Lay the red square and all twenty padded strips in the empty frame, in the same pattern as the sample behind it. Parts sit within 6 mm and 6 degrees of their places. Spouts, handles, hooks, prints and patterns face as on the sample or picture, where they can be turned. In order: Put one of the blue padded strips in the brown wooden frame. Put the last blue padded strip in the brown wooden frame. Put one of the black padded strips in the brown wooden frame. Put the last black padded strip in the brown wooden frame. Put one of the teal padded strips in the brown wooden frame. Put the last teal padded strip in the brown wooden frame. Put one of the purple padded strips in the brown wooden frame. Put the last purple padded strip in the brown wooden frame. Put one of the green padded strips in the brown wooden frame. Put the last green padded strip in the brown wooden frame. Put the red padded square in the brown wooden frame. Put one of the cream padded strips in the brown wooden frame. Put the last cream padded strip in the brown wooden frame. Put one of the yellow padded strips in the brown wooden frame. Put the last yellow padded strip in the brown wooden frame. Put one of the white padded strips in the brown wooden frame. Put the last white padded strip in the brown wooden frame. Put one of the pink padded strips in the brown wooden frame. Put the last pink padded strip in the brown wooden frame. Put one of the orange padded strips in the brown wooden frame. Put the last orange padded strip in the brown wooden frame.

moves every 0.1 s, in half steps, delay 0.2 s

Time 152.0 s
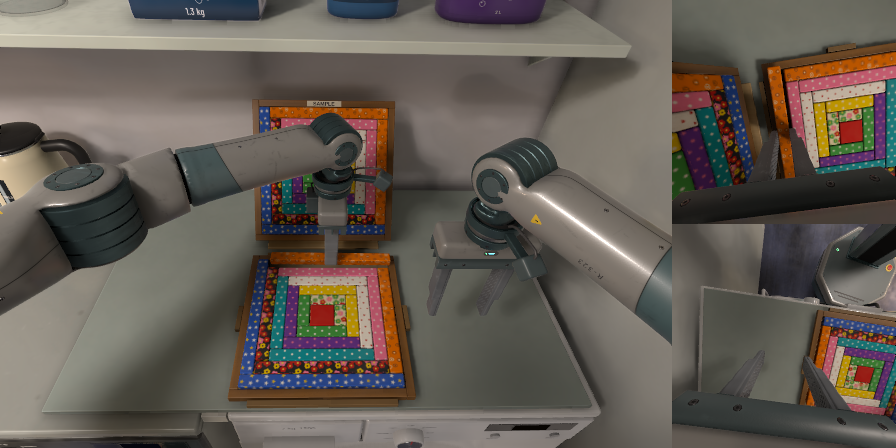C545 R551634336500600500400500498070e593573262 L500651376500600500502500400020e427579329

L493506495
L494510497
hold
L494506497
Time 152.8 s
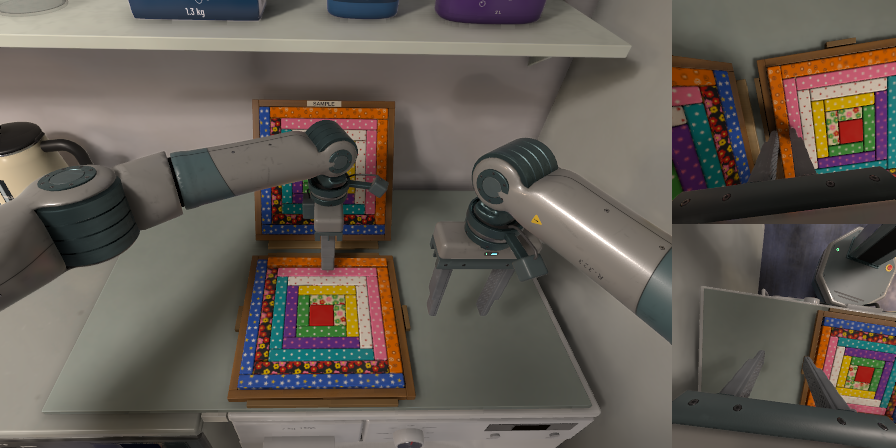C545 R551634336500600500400500498070e593573262 L499653375500600500502500400020e425581330

hold
L498494498
L498480498
L496464498
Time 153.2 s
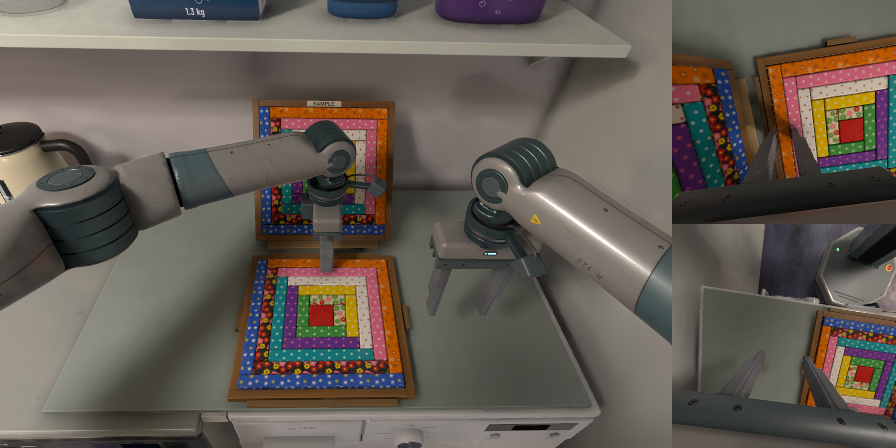C545 R551634336500600500400500498070e593573262 L498653375500600500502500400028e425581330

L489450494
L475446489500500500540
L445444477500500500540e426474539
L412446466500500500537
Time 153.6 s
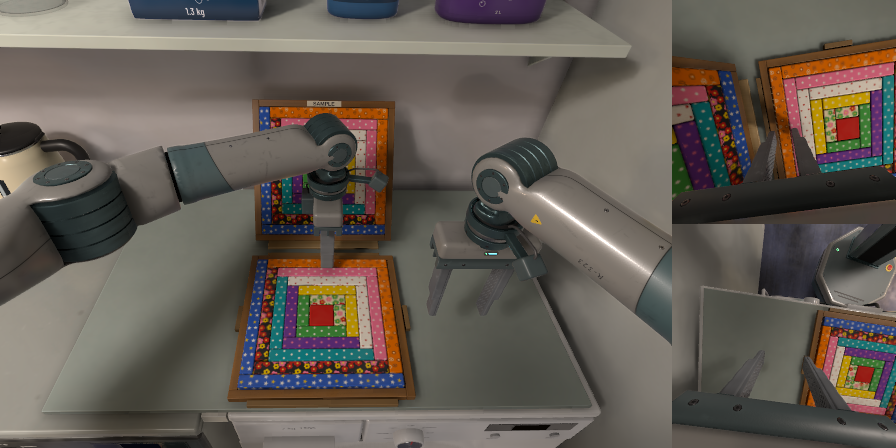C545 R551634336500600500400500498070e593573262 L498648375500600500502500400028e423578332

L381450456
L363456450
L354462445
L352468443
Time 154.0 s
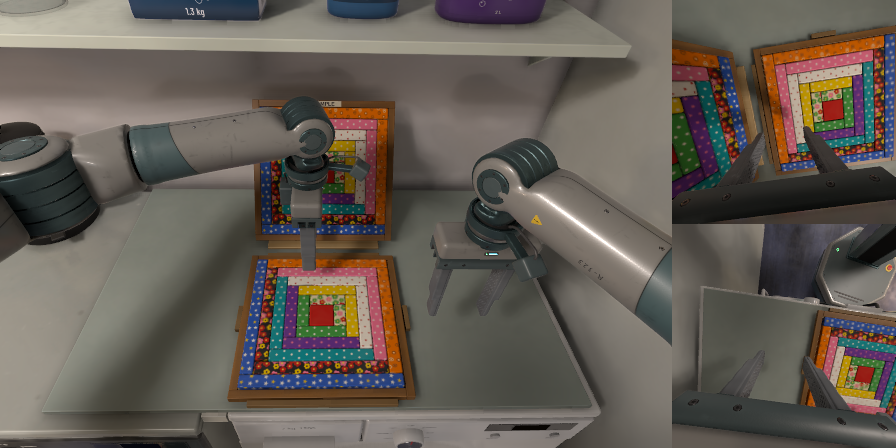C545 R551634336500600500400500498070e593574262 L485640370500600501502501400070e401575340

L350476442
L354482445e354502507
L365490450e371504499
L383494457e386500495
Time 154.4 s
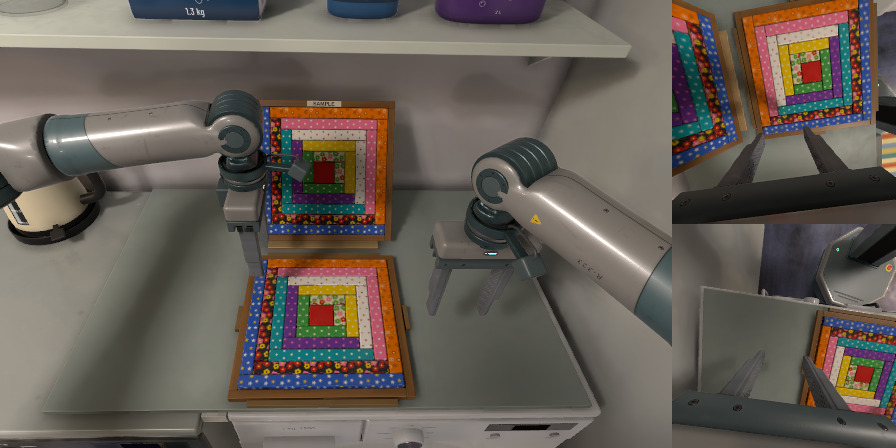C545 R551634336500600500400500498070e593574262 L462635361500600501502501400070e375576343

Re497500506 L416498467
L445500477
hold
hold
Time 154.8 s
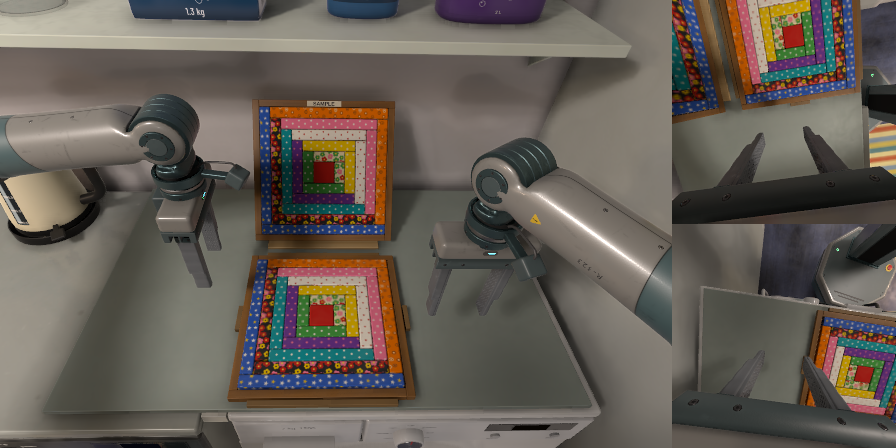C545 R551634336500600500400500498070e593573261 L445634354500600501502501400070e360575342

hold
hold
hold
hold
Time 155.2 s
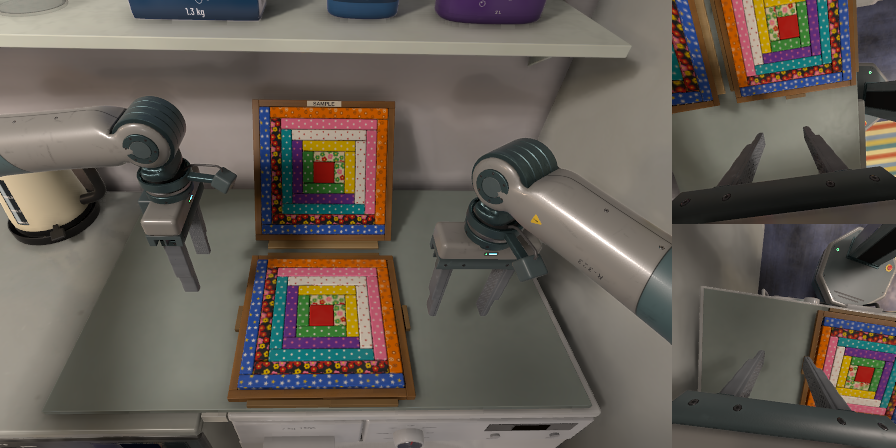C545 R551634336500600500400500498070e593573261 L443634353500600500502500400070e359575342

L498500500
hold
hold
hold
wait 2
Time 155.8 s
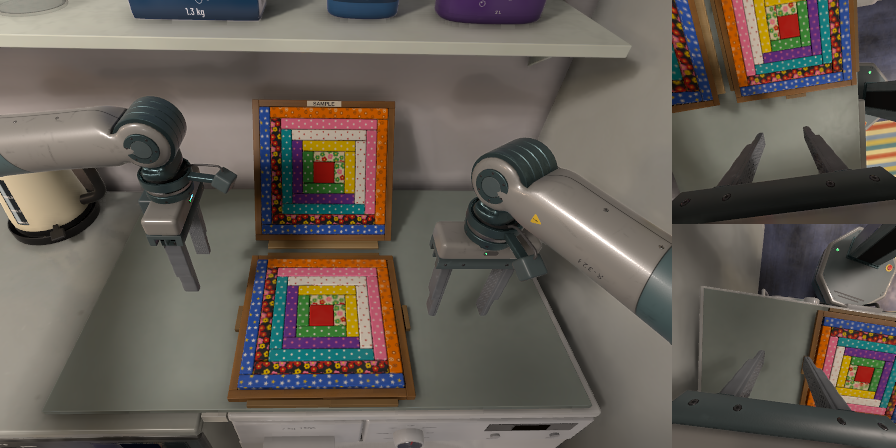C545 R551634336500600500400500498070e593573261 L443634354500600500502500400070e359575342

hold
hold
hold
hold
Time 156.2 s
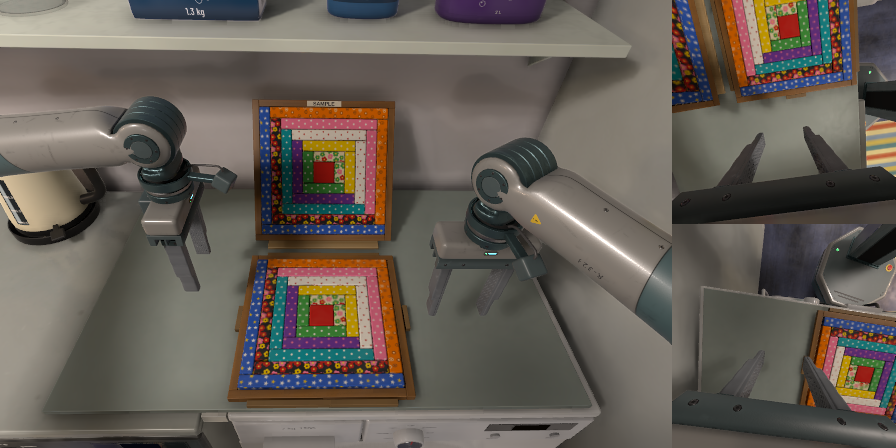C545 R551634336500600500400500498070e593573261 L443634354500600500502500400070e359575342

hold
hold
hold
hold
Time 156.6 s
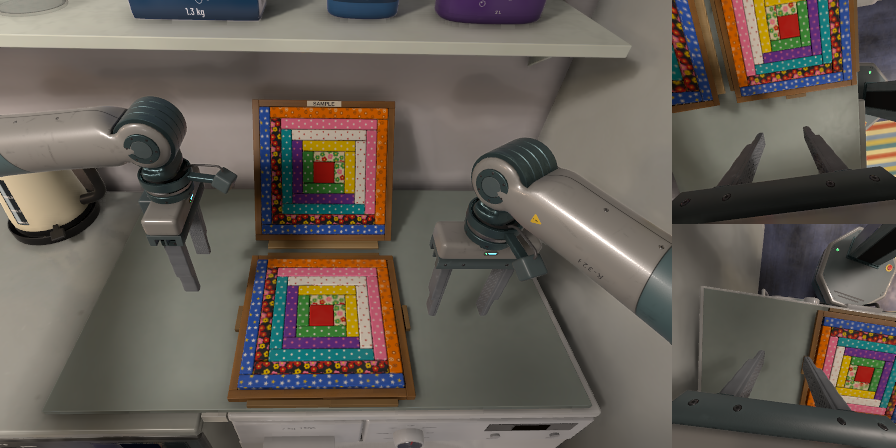C545 R551634336500600500400500498070e593573261 L443634354500600500502500400070e359575342

done
